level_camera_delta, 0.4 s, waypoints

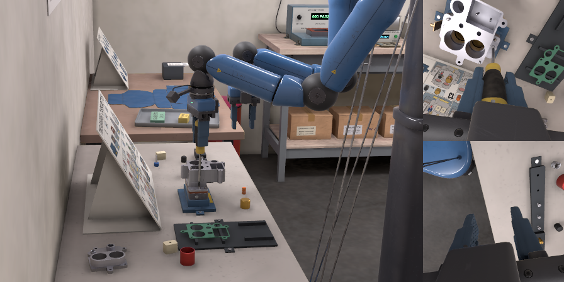R 110 569 2014, 0 100 0, -99 0 -14, 46. L -19 541 1748, 0 100 0, 36 0 -93, 28. Base. Camera 746, 1 30 96, 100 -2 0

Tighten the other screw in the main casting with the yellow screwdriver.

R500500500500500500500 L501499502500392500472 B500500500
